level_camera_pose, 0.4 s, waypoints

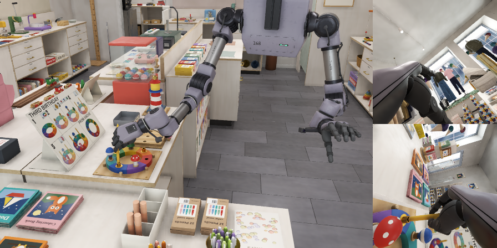R -297 669 1249, -60 75 29, -65 -24 -73, 1, tips 15 34 124, 21 56 126, 5 44 69, -11 41 61, -27 38 55. L 476 510 939, -8 45 -89, 3 89 45, 96, tips 15 12 123, 26 -105 124, 5 -106 125, -16 -106 122, -40 -102 103. Base. Camera 779, 0 41 91, 100 1 0
R426667562440575529435476427001t500500500i500500500m500500500r500500500l500500500 L619627485492545411503589545096t500500500i500500500m500500500r500500500l500500500 B500500500

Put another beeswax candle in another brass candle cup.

R426669562440575529435477427000t502505499i500496499m500500501 L619627485492546411502589546096
